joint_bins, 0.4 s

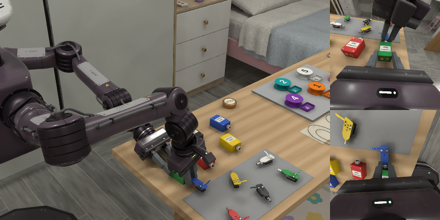R joints 26 116 -28 110 -69 20 6, 386 -509 22, 22 2 -98, -97 -14 -22, 14. L joints 89 -21 -103 70 -10 -5 -84, 380 -442 24, 9 -92 -38, -100 -9 0, 40. Torso joints 464. Camera -225 -1129 803, 54 65 -54, 77 -64 0

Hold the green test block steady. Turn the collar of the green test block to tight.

18 153 205 93 109 164 139 24 128 128 128 128 128 128 128 81 129
